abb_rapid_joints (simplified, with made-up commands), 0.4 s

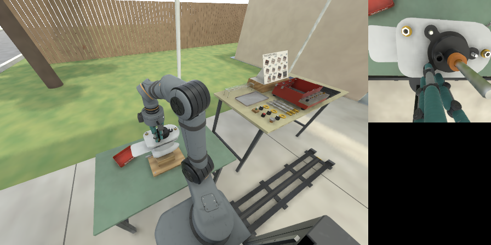R joints 11 -28 4 109 -22 78 -51, 494 53 330, 2 1 -100, 71 -70 1, 22. Torso joints 642. Base. Camera 17 129 863, 66 -34 -67, -45 -89 0
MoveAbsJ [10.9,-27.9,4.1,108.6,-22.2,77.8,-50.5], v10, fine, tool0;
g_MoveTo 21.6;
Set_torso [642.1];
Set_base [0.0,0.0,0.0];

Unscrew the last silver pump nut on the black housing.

MoveAbsJ [10.8,-26.7,7.7,103.5,-23.0,80.7,-52.8], v60, fine, tool0;
g_MoveTo 20.6;
